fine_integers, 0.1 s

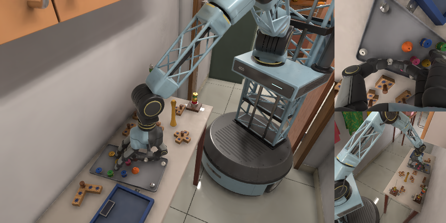R 818 77 707, 8 -4 -100, 90 -43 9, 9, tips 0 -18 158, 30 107 170, 0 15 160, -30 106 170. Base. Camera 1022 551 1357, -42 -65 -63, -84 55 -1
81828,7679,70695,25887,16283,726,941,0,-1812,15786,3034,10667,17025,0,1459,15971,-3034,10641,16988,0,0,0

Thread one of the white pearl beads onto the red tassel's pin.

80815,7411,73175,25605,16737,745,0,0,-1524,15661,3034,10067,17324,0,1015,15768,-3034,10041,17388,4,0,-2
